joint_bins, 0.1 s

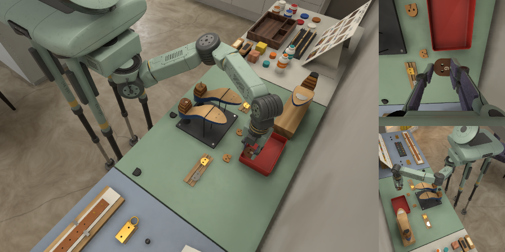R joints -47 113 88 82 68 94 -123, 788 37 960, 1 0 -100, 100 -5 1, 37. Torso joints 606. Base. Camera 856 -452 1732, -34 47 -82, 82 58 0

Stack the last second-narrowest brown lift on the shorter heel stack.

114 127 115 142 127 135 124 60 127 128 128 128
